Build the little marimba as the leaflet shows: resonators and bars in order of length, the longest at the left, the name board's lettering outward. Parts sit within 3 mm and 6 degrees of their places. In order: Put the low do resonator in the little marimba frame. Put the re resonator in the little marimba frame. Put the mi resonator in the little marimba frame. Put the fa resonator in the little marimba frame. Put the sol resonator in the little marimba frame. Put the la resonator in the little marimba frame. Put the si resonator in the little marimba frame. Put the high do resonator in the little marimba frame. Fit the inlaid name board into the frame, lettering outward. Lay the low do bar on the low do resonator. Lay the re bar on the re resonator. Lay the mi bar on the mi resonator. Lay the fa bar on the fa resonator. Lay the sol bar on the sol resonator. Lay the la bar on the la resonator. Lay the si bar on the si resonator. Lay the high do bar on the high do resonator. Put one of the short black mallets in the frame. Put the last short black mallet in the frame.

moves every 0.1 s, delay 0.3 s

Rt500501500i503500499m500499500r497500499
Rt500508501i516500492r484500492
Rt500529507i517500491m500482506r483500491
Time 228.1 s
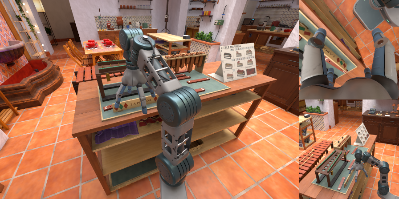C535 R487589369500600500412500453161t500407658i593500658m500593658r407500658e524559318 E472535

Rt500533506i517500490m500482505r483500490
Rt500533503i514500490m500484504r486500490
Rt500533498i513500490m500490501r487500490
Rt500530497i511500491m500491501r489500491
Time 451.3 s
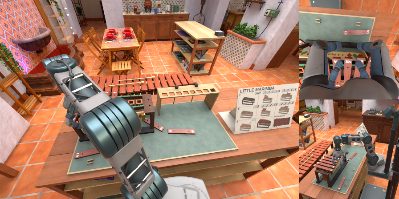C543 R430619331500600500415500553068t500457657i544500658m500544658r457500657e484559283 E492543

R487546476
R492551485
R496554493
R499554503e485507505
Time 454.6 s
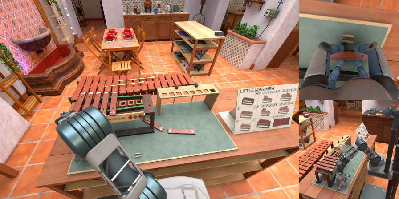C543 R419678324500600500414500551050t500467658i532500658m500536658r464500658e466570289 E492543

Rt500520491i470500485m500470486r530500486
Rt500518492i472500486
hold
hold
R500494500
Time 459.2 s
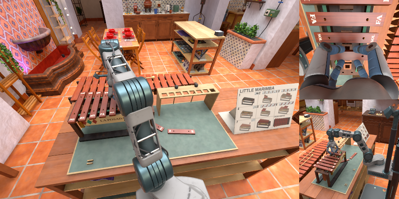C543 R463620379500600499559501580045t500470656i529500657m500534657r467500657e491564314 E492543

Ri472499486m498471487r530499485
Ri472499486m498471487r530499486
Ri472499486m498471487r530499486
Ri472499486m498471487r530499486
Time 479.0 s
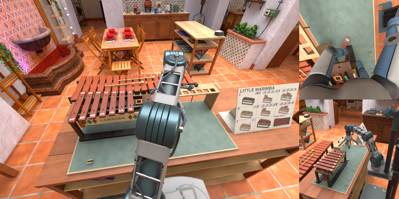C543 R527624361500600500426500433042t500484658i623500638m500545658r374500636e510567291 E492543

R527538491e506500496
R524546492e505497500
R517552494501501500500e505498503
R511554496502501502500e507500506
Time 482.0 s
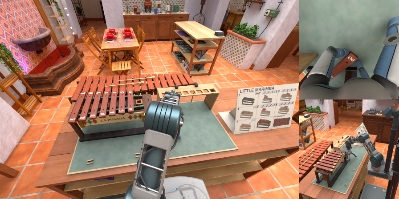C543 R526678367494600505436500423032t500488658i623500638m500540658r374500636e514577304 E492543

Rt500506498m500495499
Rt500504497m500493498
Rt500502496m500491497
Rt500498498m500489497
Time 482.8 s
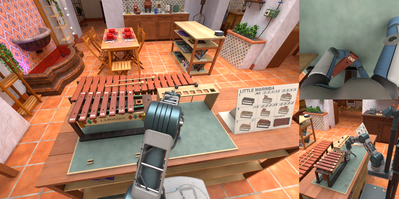C543 R526678367494600505436500423029t500488657i623500638m500535657r374500636e514577304 E492543

R505499498
R510498494
R517498489
R523499486
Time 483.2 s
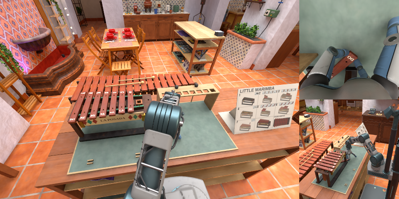C543 R527678367494600505437500423028t500487657i623500638m500534657r374500636e514577303 E492543

R528500483
R531500481e513498489
R530500482e512498490
R526500484e510496496
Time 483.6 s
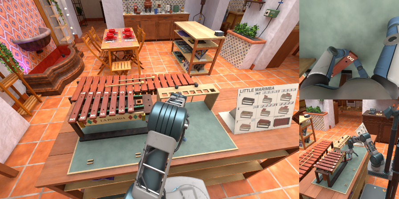C543 R536678361493600505436500423028t500487657i623500638m500534657r374500636e518575300 E492543

R519501488e507495499
R513502492
hold
hold
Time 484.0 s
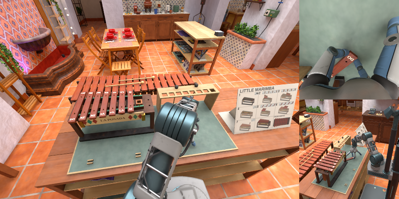C543 R546678354493600506436500423028t500487657i623500638m500534657r374500636e522573298 E492543

R500500500
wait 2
Rt500492500m500506500
Rt500493499m500505499
Rt500493499
Rt500498500i503500497m500507500
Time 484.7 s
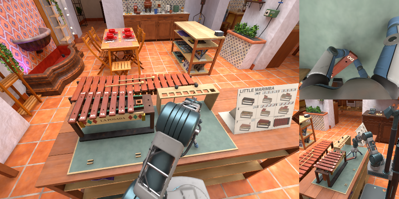C543 R548678353494600505436500423029t500487657i623500638m500534657r374500636e523573298 E492543

Rt500501501m500507501
Rt500503501
hold
Rt500502500i503500497
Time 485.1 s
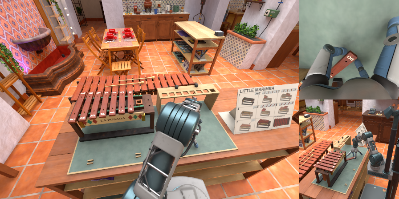C543 R548678353494600505436500423042t500479656i623500638m500540656r374500636e523573298 E492543

Rt500502500
hold
Ri503500497
hold
Rt500499500
R500495500t500498500i503500497
R500487500t500497500
R500483500t500499500
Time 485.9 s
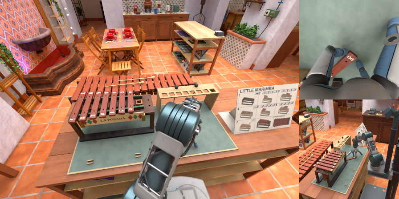C543 R548678353494600505436500423043t500483657i622500639m500545657r374500636e523573298 E492543

R500483501i503500497
R500488501t500501500
Rt500501500i503500498
hold
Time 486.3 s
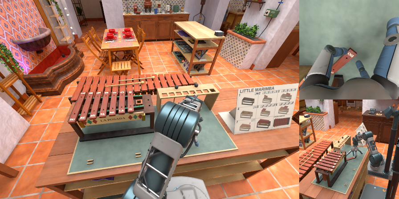C543 R548672353494600506436500423045t500481657i621500639m500545657r374500636e521571296 E492543

Ri503500497
Ri502500498
R500499500t500486501i472500518m500499500r530500519
Rt500475500i458500520r545500522
hold
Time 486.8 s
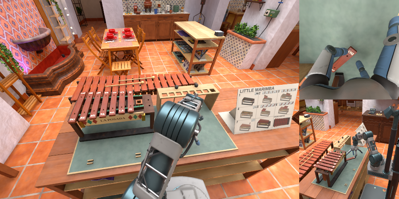C543 R548671354494600505436500423044t500482657i623500638m500545657r374500636e521571296 E492543

Ri476500506r525500506
Ri485500501r516500501
Ri488500500r513500500
Rt500499500i488500500r513500500
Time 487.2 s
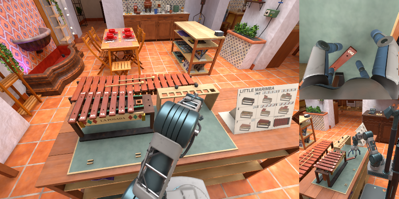C543 R548671354494600505436500423067t500458658i584500657m500544657r416500657e521571295 E492543

Ri488500500r513500500
Ri488500500r513500500
Ri488500500r513500500
Ri488500500r512500500
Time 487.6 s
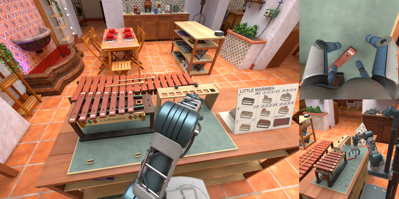C543 R548671354494600505436500423069t500457658i569500657m500544657r432500657e521571295 E492543

Ri488500500r512500500
Ri488500500r512500500
Ri493500500r506500500
Rt500506499i494500499m500491498r506500499
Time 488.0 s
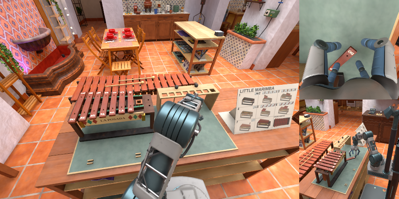C543 R548671354494600505436500423069t500456658i555500658m500544657r447500657e521571295 E492543

Rt500501500i496500500m500499500r504500500
Rt500504499i492500499m500493499r508500499
Rt500497500i497500500m500504501r501500500
hold
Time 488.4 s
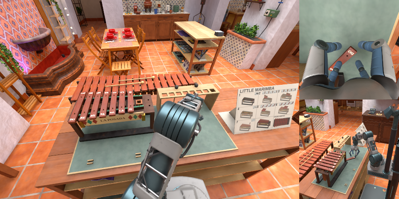C543 R548671354494600505436500423061t500460657i547500657m500540657r455500657e521571295 E492543

Rr498500501
hold
hold
R498496501500503500500
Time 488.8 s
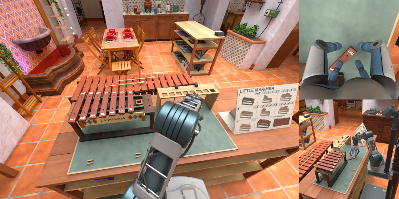C543 R548671354494600505436500423067t500457657i543500657m500543657r456500657e521571295 E492543

R495493502500506500500
R492495504499510499500
R490498505498515499500
R488500506498517499500
R487500506498517499500
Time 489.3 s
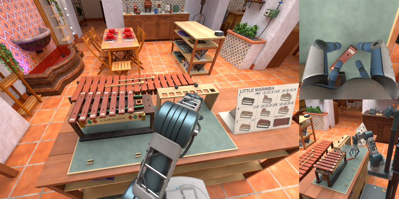C543 R547669354494600506432500427068t500457657i543500657m500543657r456500658e520570295 E492543

R487500506498517499500
R487500507498517499500
R487500507498517499500
R488500506498517499500
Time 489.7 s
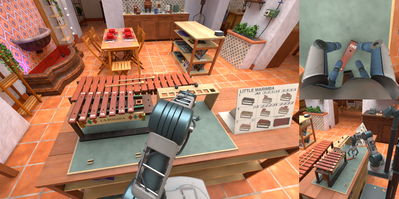C543 R542669357497600504416500446068t500457657i543500657m500543657r456500658e516569297 E492543

R490500505498517499500
R492501504498516499500
R492506504499511500500
R493510504500506500500
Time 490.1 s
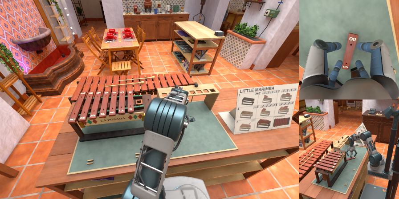C543 R536669359499600501405500469068t500457657i543500657m500543657r456500658e514570299 E492543

R496508502
hold
R500500500500500500500
hold
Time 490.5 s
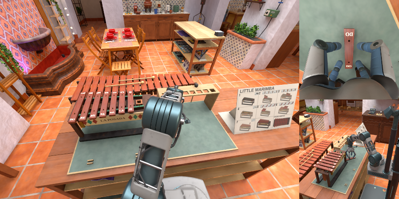C543 R533672361500600500401500483068t500457657i543500657m500543657r456500658e513571302 E492543

hold
R500507500e501505500
R499514500e502509503
R499516500
R500514500
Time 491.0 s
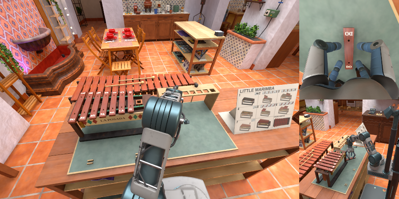C543 R533672361500600500401500483068t500457657i543500657m500543657r456500658e513571302 E492543

R500509500
R500503500
hold
hold
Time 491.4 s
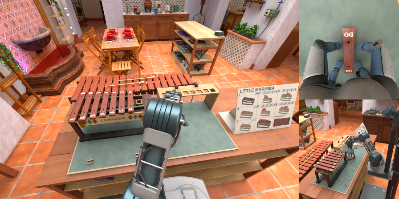C543 R533678361500600500401500483068t500457657i543500657m500543657r456500658e514574304 E492543

Rt500504500i496500500m500495500r505500500
hold
Rt500504500i496500500m500495500
Rt500504501i496500501m500495500r506500500
Rt500504501i496500501m500495500
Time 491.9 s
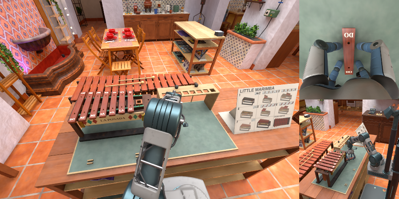C543 R533678361500600500401500483062t500460657i541500657m500540657r458500658e514574303 E492543

Rt500505500i496500500m500495500r506500499
Rt500506500i494500500m500495500r506500500
Rt500506500i494500500m500495500r506500500
Rt500501500i494500500m500500499r505500500
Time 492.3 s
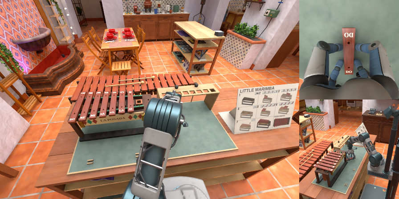C543 R533678361500600500401500483052t500464658i537500658m500535657r463500658e514574303 E492543

Rt500505498i493500498m500493498r507500498
Rt500513494i482500492m500481492r518500492
Rt500520491i472500486m500470486r529500486
Rt500520491i470500485m500470485r530500485
Rr528500486
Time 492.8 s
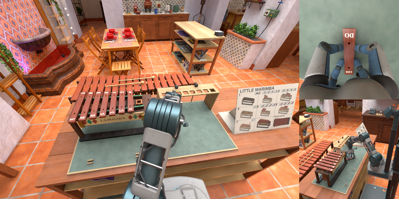C543 R533678361500600500401500483048t500467658i533500658m500533657r466500658e513574304 E492543

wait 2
R500493500t500518493
R500480500
R500466500
R500454500
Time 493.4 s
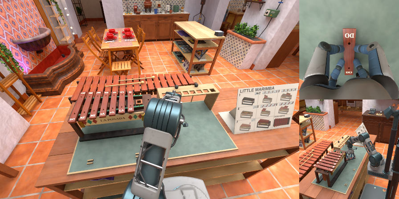C543 R533678361500600500401500483044t500469656i532500657m500531657r468500657e513573303 E492543

R501447500
R501445500
R500446501
R500446501
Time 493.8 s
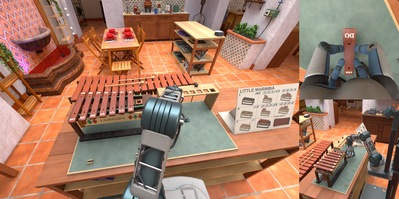C543 R533662361500600500401500483044t500469656i532500657m500531657r468500657e511567297 E492543

R498446501
R494446502e497497497
R488453505499503500500
R482463508499507500500
